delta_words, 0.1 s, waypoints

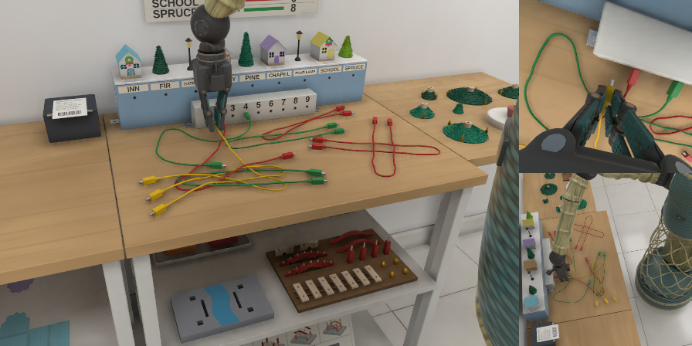R -101 452 1016, 1 100 0, 94 -1 33, 11. Camera 1299, 1 51 86, 100 -2 0

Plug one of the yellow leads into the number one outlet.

R left 1 down 5 away 4 tipaway 0 close 11
